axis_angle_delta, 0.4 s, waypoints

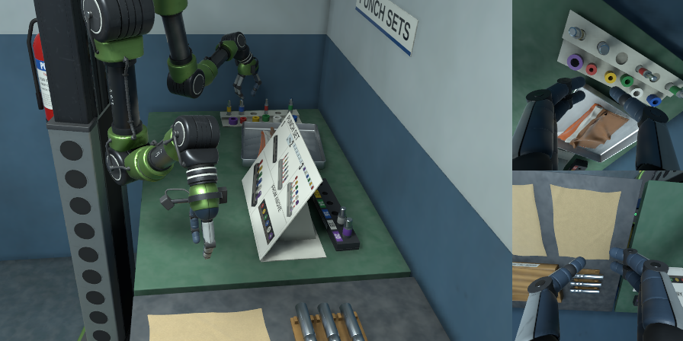R 306 -478 1098, 0 0 -100, -37 93 0, 34, tips 0 -26 146, 12 25 147, -12 25 147. L 291 666 953, 0 -1 -100, 80 59 -1, 35, tips 0 26 145, 12 -26 147, -12 -25 147. Base. Camera 453 -1310 1798, -5 85 -52, 100 8 4

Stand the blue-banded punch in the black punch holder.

right position: 0.0 0.0 0.0; gripper: 3.4; thumb: 0.0 0.0 0.0; index: 0.0 0.0 0.0; middle: 0.0 0.0 0.0
left position: -2.2 4.4 -2.0; rotation: 0.00 0.02 1.00 7.6; gripper: 3.5; thumb: 0.0 0.0 0.0; index: 0.0 0.0 0.0; middle: 0.0 -0.1 0.0
base: 0.0 0.0 0.0
